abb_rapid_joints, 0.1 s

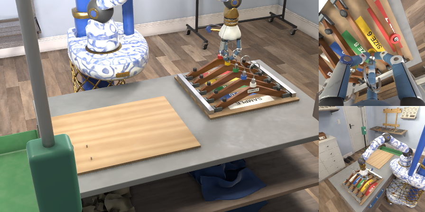R joints -44 48 29 80 -23 58 -36, 309 485 127, -3 0 -100, -40 92 1, 11, tips 0 -13 146, 13 7 146, -11 6 146. Torso joints 480. Base. Camera 1873 -360 921, -82 28 -51, 33 94 -2
MoveAbsJ [-44.1,48.0,29.0,80.4,-23.3,58.3,-35.9], vmax, fine, tool0;
g_MoveTo 11.1;
Set_thumb [0.0,-13.4,146.0];
Set_index [12.6,7.1,145.8];
Set_middle [-11.1,6.4,145.8];
Set_torso [479.8];
Set_base [0.0,0.0,0.0];

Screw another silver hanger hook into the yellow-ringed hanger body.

MoveAbsJ [-44.2,48.2,28.9,80.5,-23.3,58.1,-35.6], vmax, fine, tool0;
g_MoveTo 0.0;
Set_thumb [0.0,-6.1,142.7];
Set_index [2.7,1.9,140.7];
Set_middle [-1.2,0.9,140.0];
Set_base [-0.1,0.1,0.0];
